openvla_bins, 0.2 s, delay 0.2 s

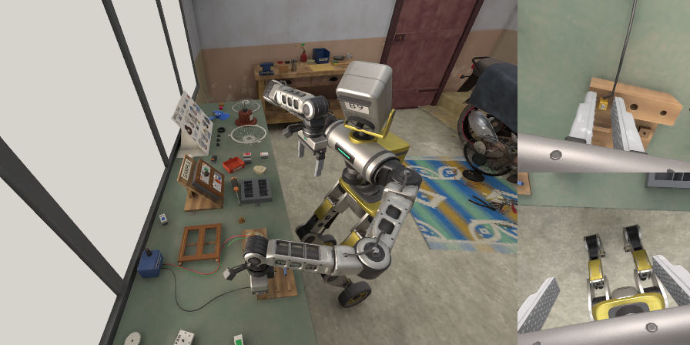R 180 -34 833, 4 77 63, -34 -58 74, 110. L 4 366 747, 5 78 63, -7 -62 78, 19. Base. Camera 808, -5 -77 -63

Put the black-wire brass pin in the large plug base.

128 128 128 128 128 128 255 128 128 128 128 128 128 0 128 128 128
